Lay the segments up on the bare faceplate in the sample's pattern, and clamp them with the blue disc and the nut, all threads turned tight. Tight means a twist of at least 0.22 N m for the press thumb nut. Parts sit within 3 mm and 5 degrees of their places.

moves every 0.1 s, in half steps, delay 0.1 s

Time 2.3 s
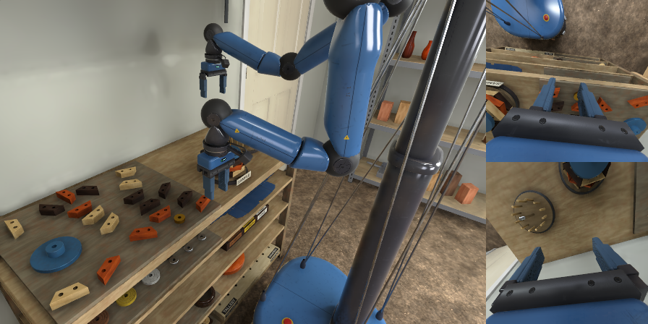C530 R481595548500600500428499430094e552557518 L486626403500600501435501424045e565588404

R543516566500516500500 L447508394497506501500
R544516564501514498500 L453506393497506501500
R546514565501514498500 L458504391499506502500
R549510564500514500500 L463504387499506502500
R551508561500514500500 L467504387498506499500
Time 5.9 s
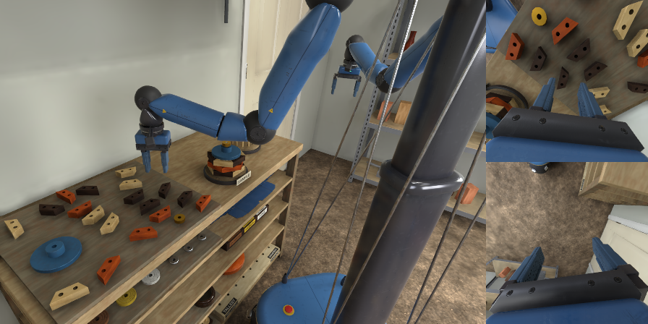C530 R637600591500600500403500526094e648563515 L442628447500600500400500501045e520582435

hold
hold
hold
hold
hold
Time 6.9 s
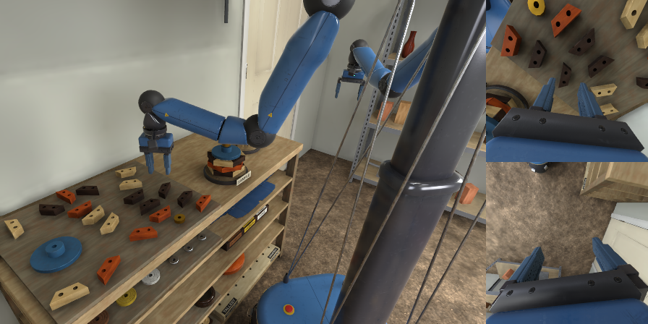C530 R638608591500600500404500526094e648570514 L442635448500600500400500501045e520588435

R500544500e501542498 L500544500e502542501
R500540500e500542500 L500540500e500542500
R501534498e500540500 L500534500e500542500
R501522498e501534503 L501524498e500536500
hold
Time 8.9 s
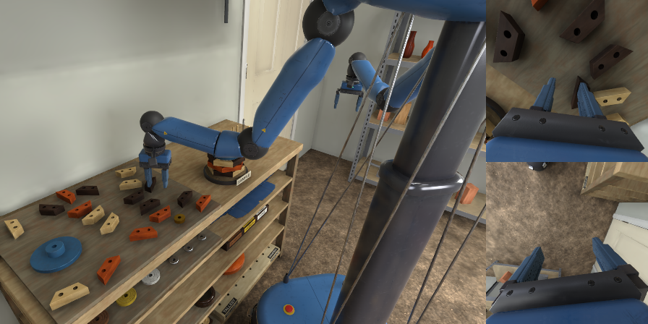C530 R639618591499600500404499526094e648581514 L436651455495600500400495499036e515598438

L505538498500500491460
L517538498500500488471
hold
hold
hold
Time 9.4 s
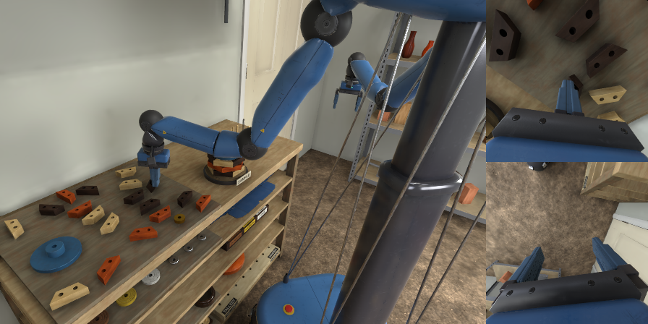C530 R640619591499600500404499526094e648581514 L439654455498600499400498499000e516598438

hold
hold
hold
hold
hold
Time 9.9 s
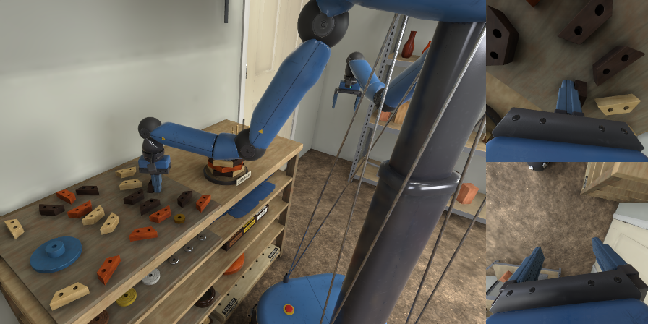C530 R638618591500600500404500526094e648581515 L437656454500600500400500499000e515598438

hold
hold
L497502501
L497502501
hold
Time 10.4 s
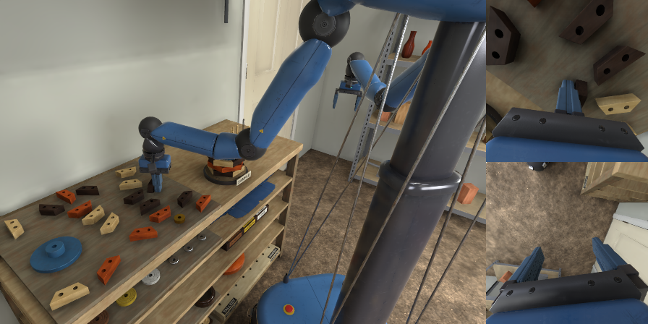C530 R638618591500600500404500526094e648581515 L437656455500600500400500499000e515598438

hold
hold
hold
L500500500500500500540
L500500500500500500540
L500500500500500500540
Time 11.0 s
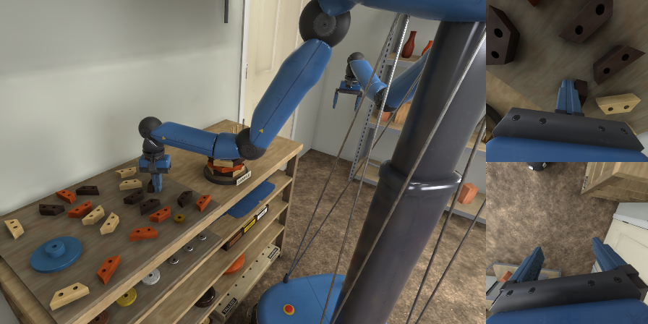C530 R638618591500600500404500526094e648581515 L437656455500600500400500499001e515598438

L501500498500500500540
L501500498500500500528
L500500500
hold
hold
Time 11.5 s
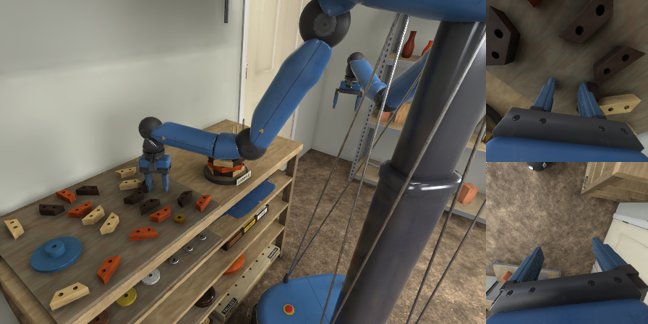C530 R638618591500600500404500526094e648581515 L437656455500600500400500499044e515598438

L500492500
L500478500
L500466500
L501458498
L501458498
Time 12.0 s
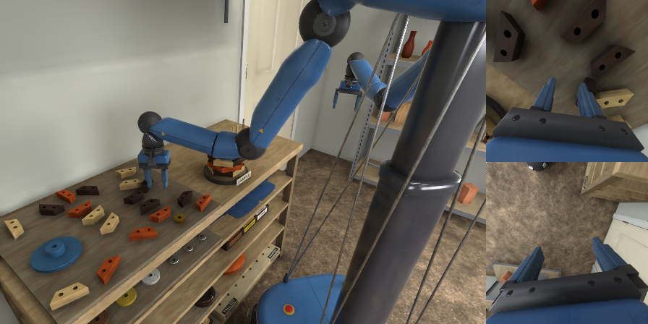C530 R638618591500600500404500526094e648581515 L437649455500600500400500499044e515598438

L500466500
L500478500
hold
hold
hold
hold
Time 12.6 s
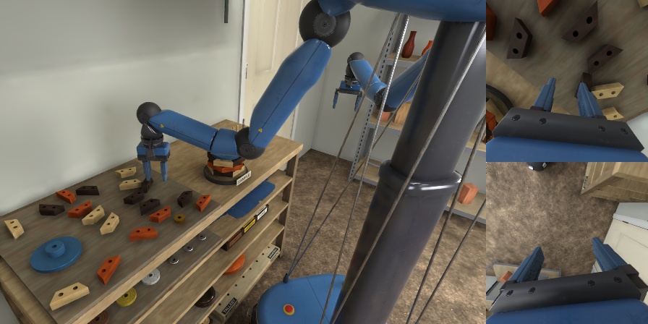C530 R638618591500600500404500526094e648581515 L437644454500600500400500499044e514597438

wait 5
L501498498
hold
L502498501
hold
hold
L500482500
L498460499501502503500
L496442500502502513500
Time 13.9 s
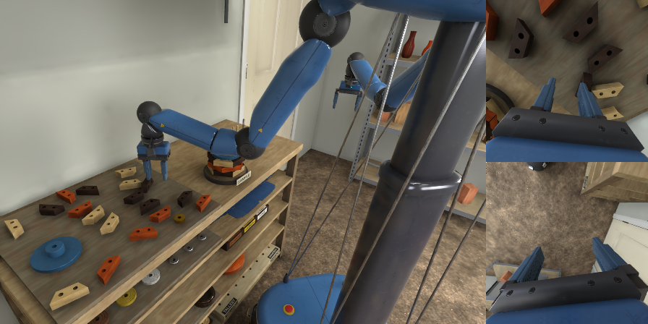C530 R638618591500600500404500526094e648581515 L437639455499600500400499499044e514597438

L496434500504500521540
L496442500505498524540
L496456500503500523540
L497476501502500513540
L499494502501500503528
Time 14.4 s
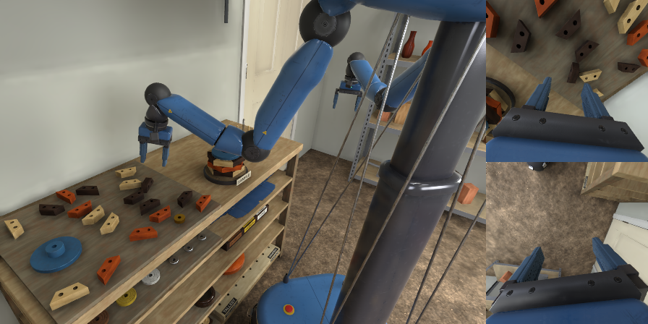C530 R638618591500600500404500526094e648581515 L436626455481598503402481499074e519599437

hold
L498500499500500500500
hold
hold
hold
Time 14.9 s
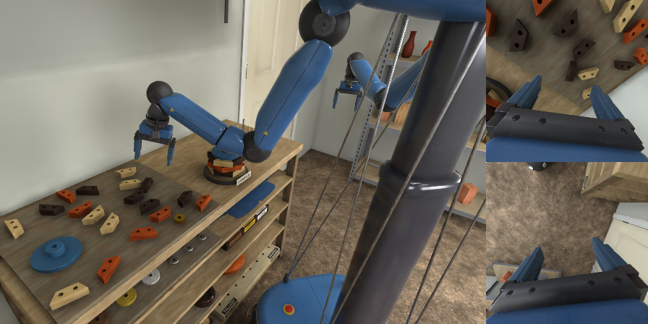C530 R638618591500600500404500526094e648581515 L436626455481598504402481499094e519599437

L489520512499502493460
L475540525497506485460
L464556535496508479460
L461564540495508476500
L470558533496506482500
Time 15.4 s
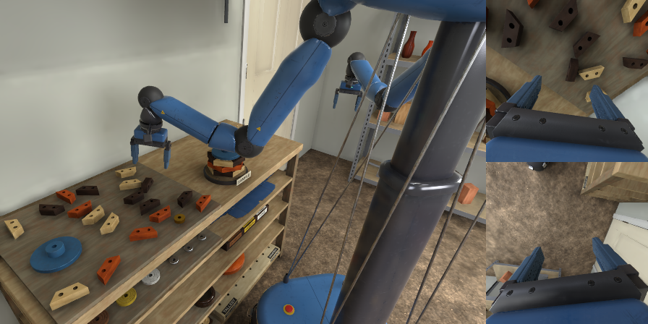C530 R638618591500600500404500526094e648581515 L429638462496600501400496505082e507593441

L482546520499504490460
L493524508500500496463
hold
L500498500
hold
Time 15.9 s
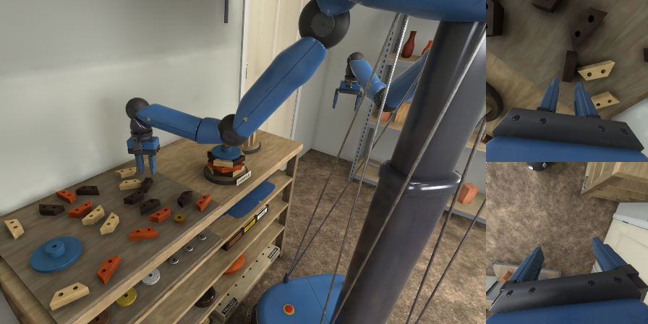C530 R638618591500600500404500526094e648581515 L426644465501600500400501506030e502590443

hold
hold
hold
hold
L500510500499500502500
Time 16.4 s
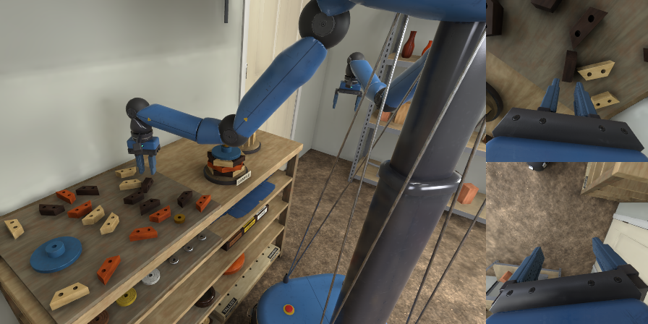C530 R638618591500600500404500526094e648581515 L426644465501600500400501506030e502590443

L500524500
L500530500
L500530500501498503500
L500526500
L501522498500500500500
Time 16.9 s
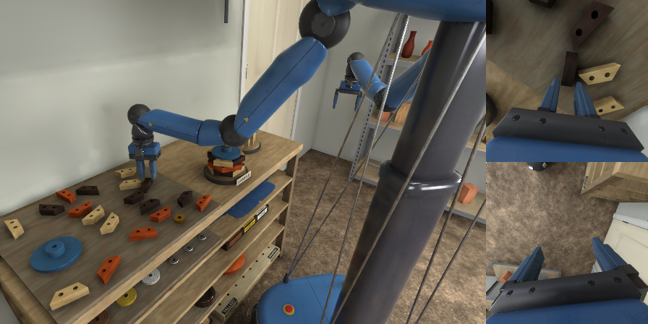C530 R638618591500600500404500526094e648581515 L426652465500600500400500505030e503591443

L501512498
L500504500
hold
L500498500500500500470
hold
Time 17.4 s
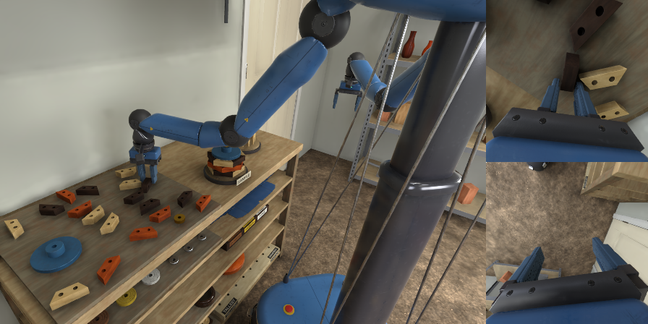C530 R638618591500600500404500526094e648581515 L426653465500600500400500505030e503591443

hold
hold
hold
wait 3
L500486500
L500470500
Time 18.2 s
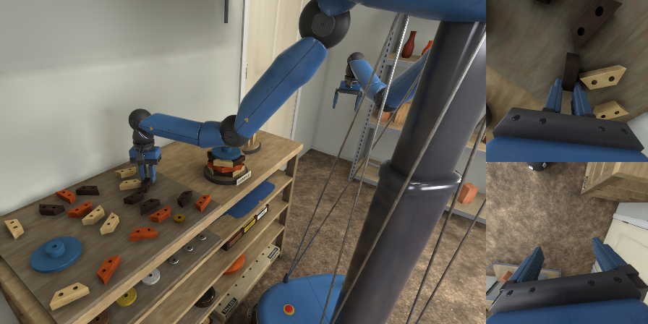C530 R638618591500600500404500526094e648581515 L426652465500600500400500505022e503591443

L503458499500492504500
L505456496500482512500
L506472494498470520500
L507490492496462523500
L507498492495458525500
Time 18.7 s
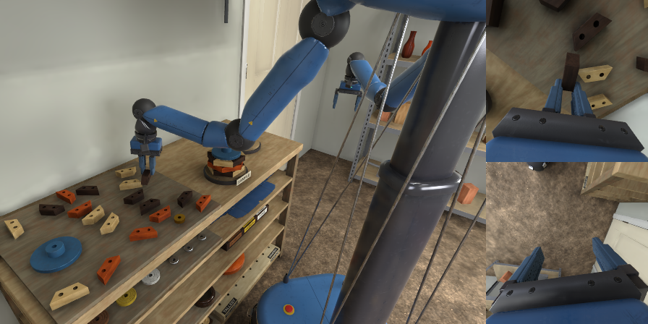C530 R638618591500600500404500526094e648581515 L427644464487599497402486484022e511595442

L506500490494458527500
L507498488491458525500
L508498486488458525500
L510498487486458524500
L510498487485458522500
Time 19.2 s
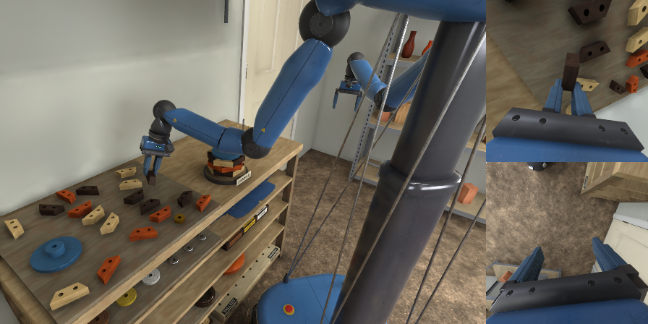C530 R638618591500600500404500526094e648581515 L429644461469593481420464452022e522600442

L510496487484458521500
L513496485480458519500
L515496486479458516500
L515496486479456516500
L515496486478456515500
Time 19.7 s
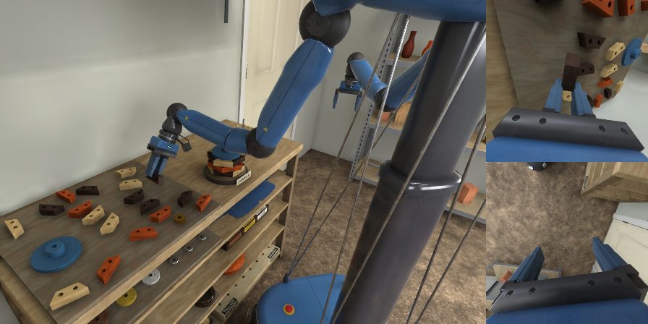C530 R638618591500600500404500526094e648581515 L433643456467579449457439434022e522599447

L517494487477458512500
L520494486474458509500
L520498486475458507500
L518510489478462506500
L515520490480468503500
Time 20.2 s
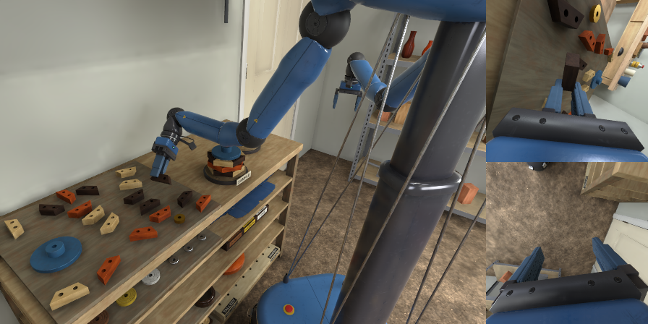C530 R638618591500600500404500526094e648581515 L437642453484563424487422438022e512593455

L510526494488480500500
L504530497
L501530498
L501524498500500500510
L500514500500500500507
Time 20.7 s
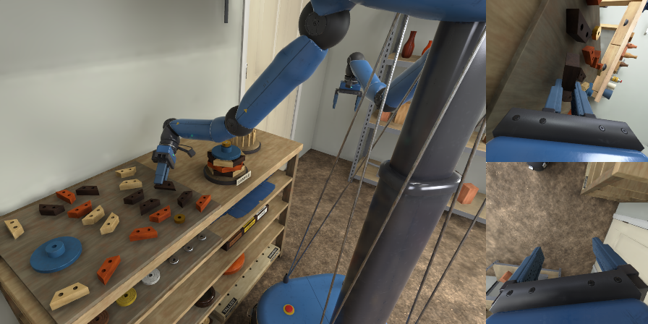C530 R638618591500600500404500526094e648581515 L439650452493557418495418443022e505587460

hold
hold
hold
hold
hold
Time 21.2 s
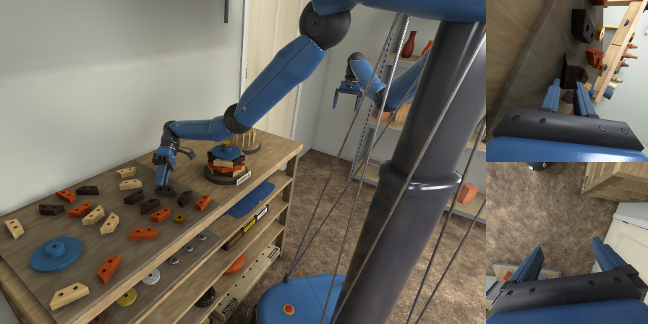C530 R638618591500600500404500526094e648581515 L439651452493557418495418443028e505587460

hold
L501494507
L502486517
L501478523
L503474523503500499500
L504468514512500500500
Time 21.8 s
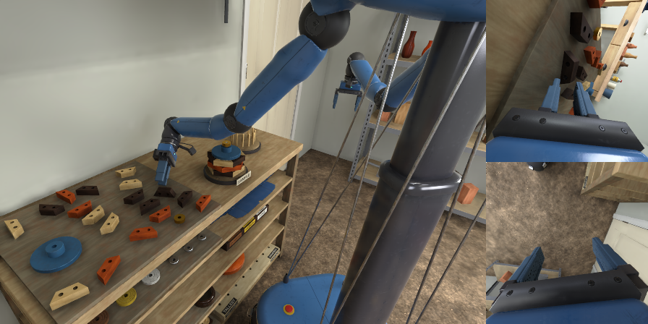C530 R638618591500600500404500526094e648581515 L439647457493558419495418442029e506587461

L506466501524500498516
L508482493536500497500
L509500492545498498500
L508508493548498497500
L509510496546500496500
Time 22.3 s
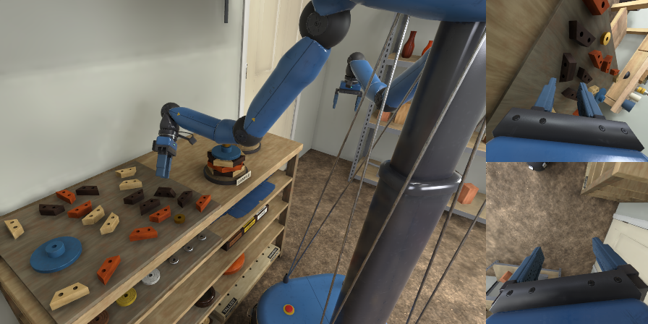C530 R638618591500600500404500526094e648581515 L442644456495585448493448415045e514595450

L509510496546500496500
L509510496548500497500
L508508498548500497500
L510506499546500496500
L508504498539500497500
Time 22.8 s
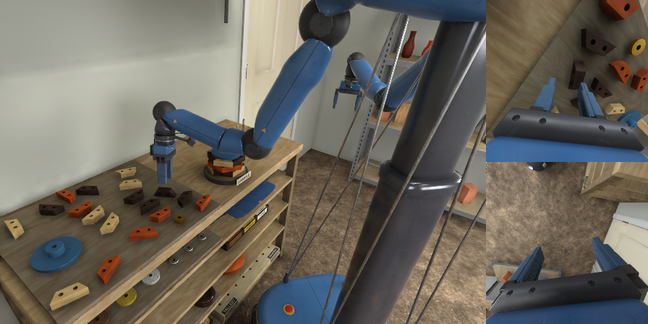C530 R638618591500600500404500526094e648581515 L444646455499599490492490401045e520600440

L505502498529500498500
L503500499514500499500
L500500500504500500500
hold
hold
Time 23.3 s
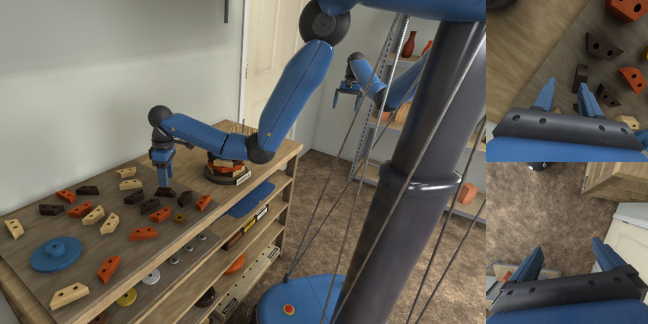C530 R638618591500600500404500526094e648581515 L445646455499600500492500400045e522601437

hold
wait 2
L499500481501498498496
L497500464501496498500
L496508466
L498518476498498499500
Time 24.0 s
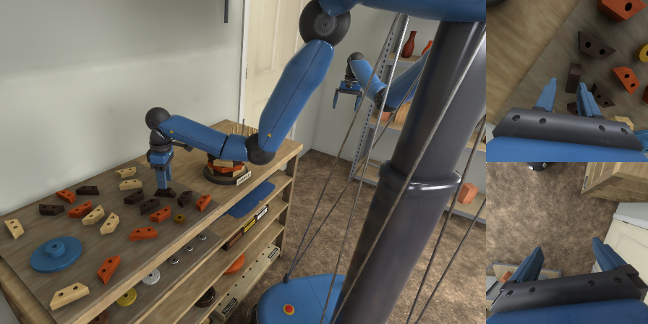C530 R638618591500600500404500526094e648581515 L444648449500600500494500400041e522601435

L500524488
L501522498
L502514501
hold
hold
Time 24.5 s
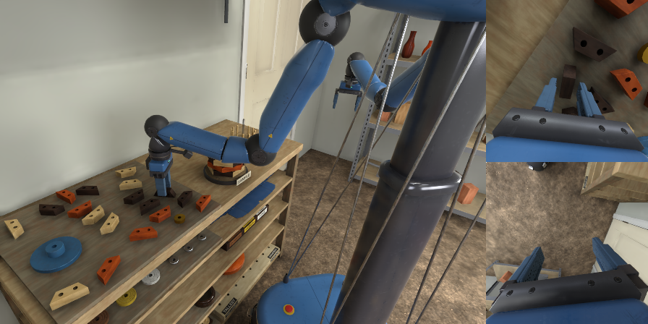C530 R638618591500600500404500526094e648581515 L444652448501600500494500400041e522601435

L498498499502500501460
hold
L500500500500500500500
hold
hold
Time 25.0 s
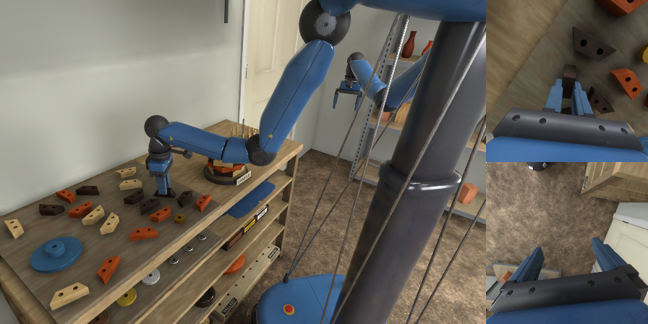C530 R638618591500600500404500526094e648581515 L444651448500600500494500400021e522601435

hold
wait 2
L501498503486500501500
L500494504469500501500
L501494507465500501500
L501496507465500501500
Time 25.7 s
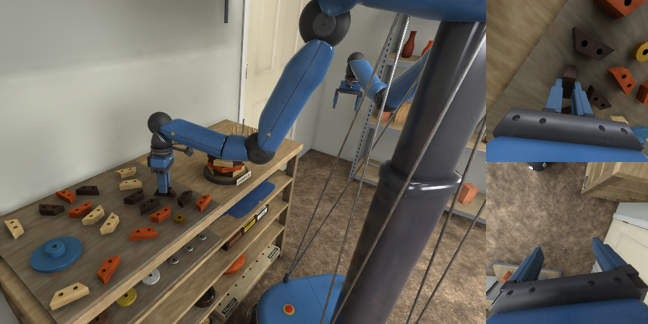C530 R638618591500600500404500526094e648581515 L444651449500598482494482402021e521600438

L500498504464500503500
L500496504464500503500
L502496505467500502500
L501498507467500502500
L501500507465500501500
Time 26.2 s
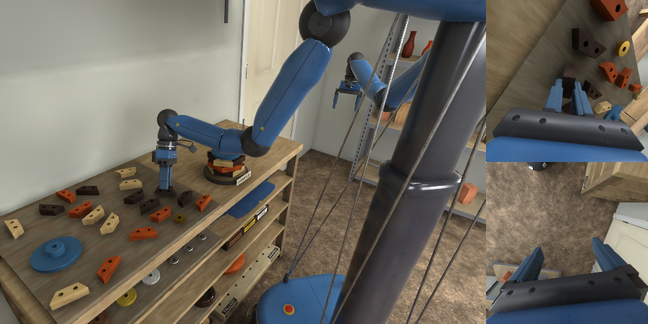C530 R638618591500600500404500526094e648581515 L444650451497585447495447415021e518598446

L501500507465500501500
L499500506465502501500
L500500504467502502500
L502502505466500504500
L502504505469500503500
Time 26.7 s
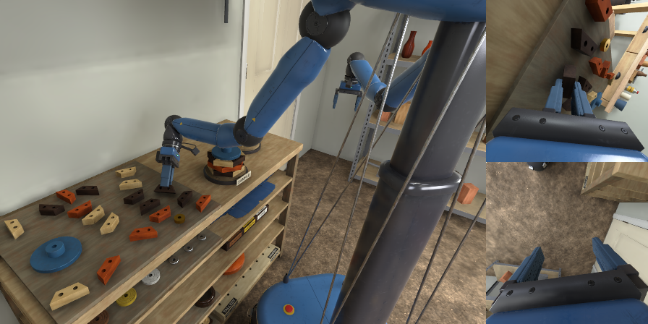C530 R638618591500600500404500526094e648581515 L444651453495562422496422438021e512593455

L500502504481500501500
L499502502494500499510
L500502500500500500507
hold
hold
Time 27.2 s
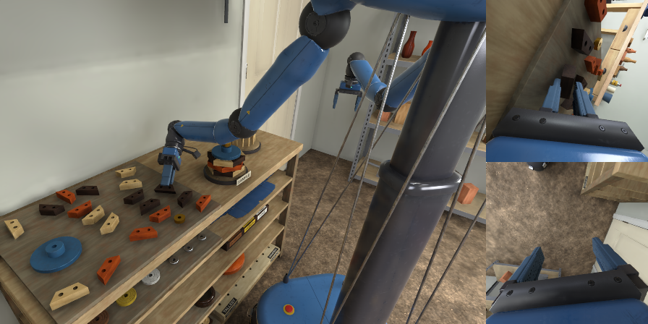C530 R638618591500600500404500526094e648581515 L444651453495557418497418443030e509590458

hold
L503500504
L502496508
L500484512
L499472513504500500516
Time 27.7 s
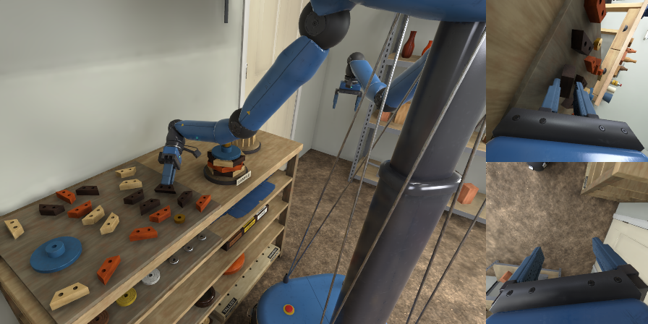C530 R638618591500600500404500526094e648581515 L444648455495558419496419442028e510590459

L502472505519500499500
L502478497534500496500
L501490494543500497500
L498502495545500498500
L498506495543500497500
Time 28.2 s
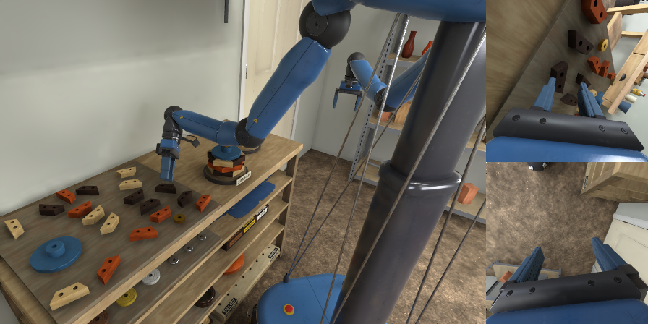C530 R638618591500600500404500526094e648581515 L444645455497583444494444417044e516596450

L499506497543498497500
L501504498545498498500
L501502498544500500500
L501502498544500500500
L499502497543500497500
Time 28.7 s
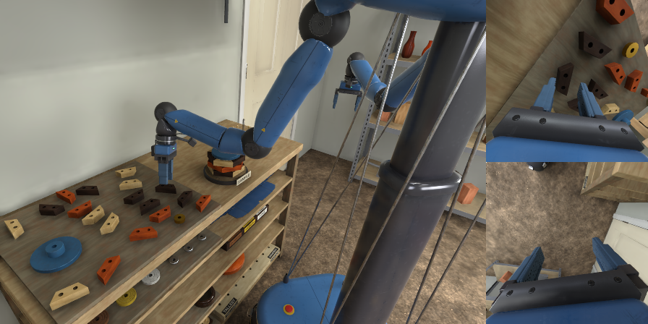C530 R638618591500600500404500526094e648581515 L444646454499598480494480402044e520600440

L499500497534500496500
L500500500524500498500
L500500500513500501500
hold
hold
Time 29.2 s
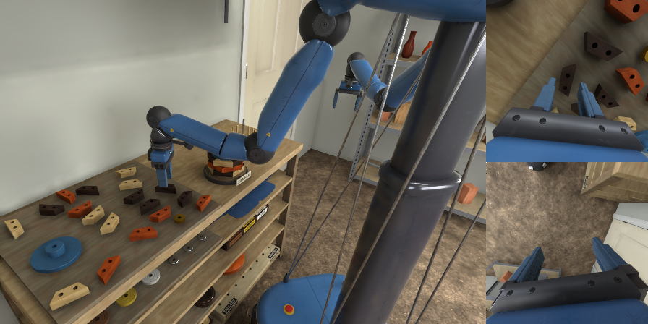C530 R638618591500600500404500526094e648581515 L444646454500600500494500400044e521600437

hold
hold
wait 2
L500512500
L501524503
L501530503500502500500
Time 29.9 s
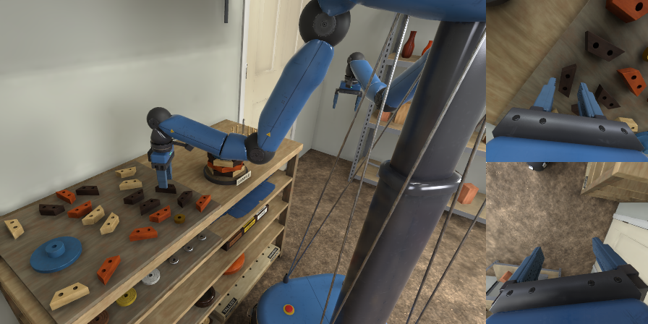C530 R638618591500600500404500526094e648581515 L444649454500600500494500400044e522600437

L499530502
L502526501
L503520499
L501512498
hold
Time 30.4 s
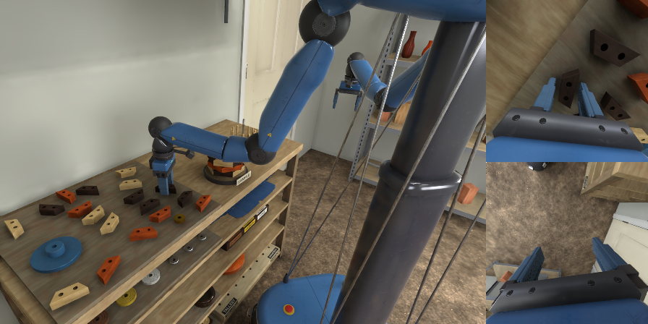C530 R638618591500600500404500526094e648581515 L444655454500600500493500400044e522601437

hold
L500498500500500500460
L500500500500500500460
L500500500500500500460
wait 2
L500498500500500500471
hold
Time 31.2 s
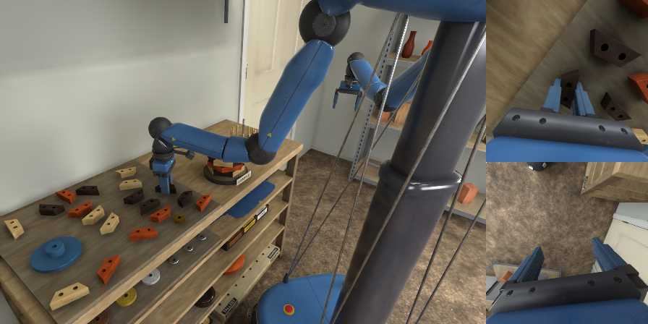C530 R638618591500600500404500526094e648581515 L444655455500600500493500400025e522601437

hold
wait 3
L500476500
L500450504
L504438530
L509440558501502498500
